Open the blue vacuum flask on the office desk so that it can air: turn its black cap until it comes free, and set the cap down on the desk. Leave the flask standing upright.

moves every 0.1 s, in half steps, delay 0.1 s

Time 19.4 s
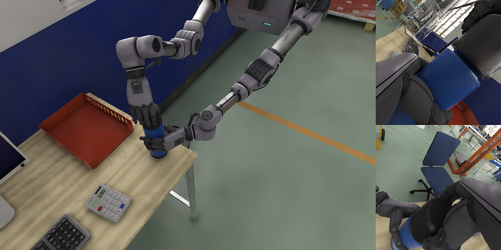C551 R459667398499600500534500406067t515507624i524589625m505588625r486581622l465582609e490646480 L453696400409503541542508591057t515486623i525406627m505423625r486414622l463412609e565675456

R502500502t500501500i500501500m500501500 Li501516502l503509502
R502500502500500500500t500501500i500501500m500501500r500501500l500501500 Li501516502r500497500l503509502
R502500500t500501500i500501500m500501500r500502500l500502500 Li501516502l503509502
R502500500t501500500i500501500m500502500 Li501517502l503509502
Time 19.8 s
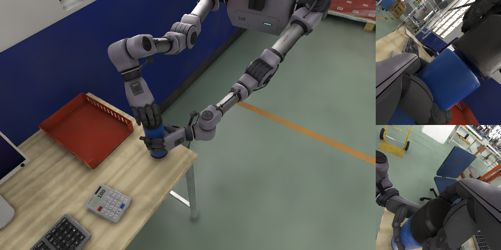C551 R459667398500600500544500410069t515506624i524590625m505589626r486582622l465582609e489644480 L453696400409503541542508591057t515486623i525405627m505423625r486416621l463412609e565675456

Rt500498500i500503500m500504500r500504500l499503500 Li501517502r500501500l503508502
Rt501493500i501506500m500508500r499509500l499504500 Li501517502r500507500l503508502
Rt501490500i501507500r499511500l499506499 Li501516502l503508502
Rt500494500i500504500m500503500 Lt503451484i501516502r500498500l503509502
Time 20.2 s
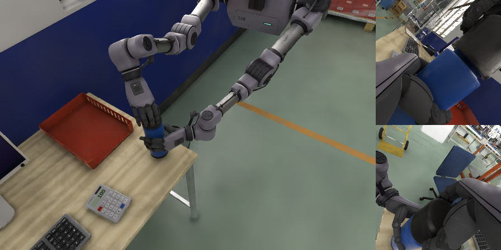C551 R459667398500600500544500410079t515502624i525595625m505595626r485589622l464587609e489644480 L453696400409503542542507591057t515486623i525406627m505423625r486418622l463412609e565675456

R500500500500506500500t500499500i500500501m500499500l499505498 Li501517502r500495500l503509502
R500500500500530500500i500497500m500498500 Li501517502l503509502
R500500500500556500500t500502500i500497500m500498500l499503499 Li501517502r500499500l503508502
R502502500500578500500 Li501516502r500506500l503508502
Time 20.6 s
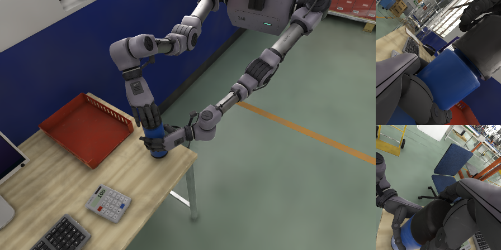C551 R459667398500600500531500405083t515498624i525596626m505596626r485594622l462592607e492651480 L453696400409504542542507591057t515486623i525406627m505423625r486414622l463412609e565675456

R502502500500592500500i500499500m500499500 Li501516502r501507500l503508502
R500500500500600500500 Li501516502r500501500l503509502
R500500500500602500500 Li501517502r500495500l503509502
R500500498502602502500 Li501517502l503509502
